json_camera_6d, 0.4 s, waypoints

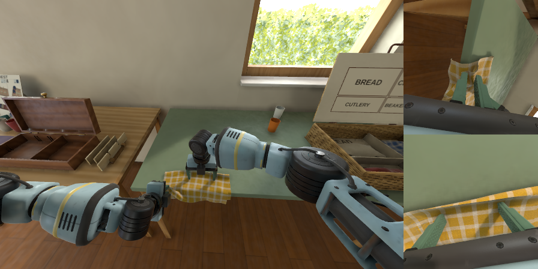R -1 189 603, 0 78 63, 100 3 -4, 100. L -144 223 537, 8 9 99, 4 -99 9, 14. Base. Head 3 39. Camera 540, 0 -78 -63
{"right": {"position": [-0.001, 0.189, 0.603], "rotation": [0.053, -0.625, 0.779, 0.999, 0.034, -0.042], "gripper": 0.100}, "left": {"position": [-0.144, 0.223, 0.537], "rotation": [-0.996, -0.035, 0.080, 0.042, -0.995, 0.092], "gripper": 0.014}, "base": [0.000, 0.000, 0.000], "head": [0.050, 0.680]}

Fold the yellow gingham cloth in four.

{"right": {"position": [0.000, 0.190, 0.605], "rotation": [0.056, -0.625, 0.779, 0.998, 0.034, -0.044], "gripper": 0.100}, "left": {"position": [-0.145, 0.226, 0.520], "rotation": [-0.996, -0.035, 0.080, 0.042, -0.995, 0.091], "gripper": 0.031}, "base": [0.000, 0.000, 0.000], "head": [0.051, 0.680]}
